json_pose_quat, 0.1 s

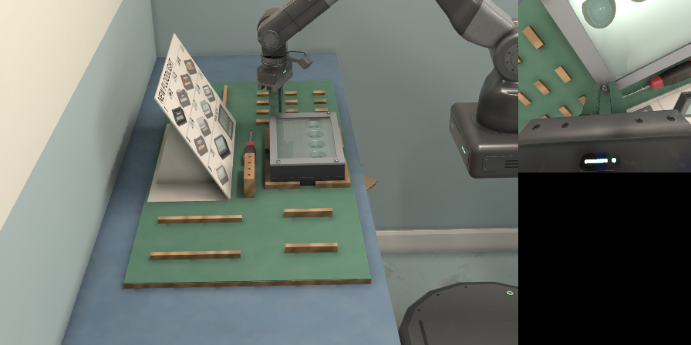R 611 -136 88, -1 0 -100, 42 91 -1, 14. Base. Camera 618 1711 932, 2 -87 -49, -100 -1 -3
{"arm": {"position": [0.611, -0.136, 0.088], "rotation": [0.003, -0.216, -0.976, 0.003], "gripper": 0.014}, "base": [0.000, 0.000, 0.000]}

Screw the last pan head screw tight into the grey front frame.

{"arm": {"rotation": [0.004, -0.158, -0.987, 0.003], "gripper": 0.000}}
